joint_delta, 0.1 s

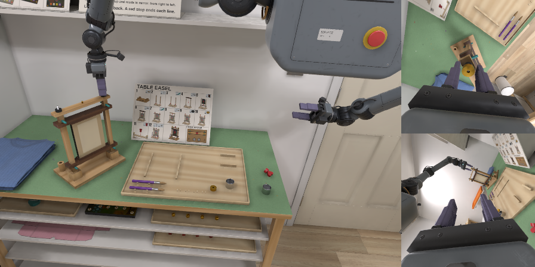R joints 35 47 -91 85 -5 61 -89, 324 -70 1106, -13 99 10, 48 15 -86, 56. L joints -4 103 -43 76 -46 23 -166, 246 748 1156, 0 0 -100, -92 -39 0, 36. Torso joints 786. Base. Camera -726 264 1593, 85 6 -52, 10 -99 5

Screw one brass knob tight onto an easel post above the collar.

L527494488497484493604500 B500500500
